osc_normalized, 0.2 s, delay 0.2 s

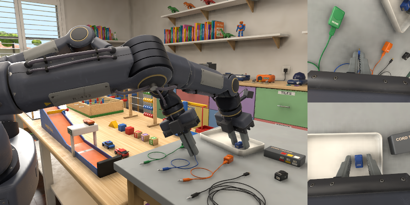R 777 -227 19, 43 1 -90, 3 -100 0, 36. L 596 -198 23, 28 -35 -89, 52 -72 45, 4. Camera 165 -693 304, 50 84 -19, 86 -51 -2

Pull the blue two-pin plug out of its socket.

[0.000, 0.000, 0.000, 0.000, 0.000, 0.000, 0.35, 0.000, 0.000, 0.000, 0.000, 0.000, 0.000, 0.68]
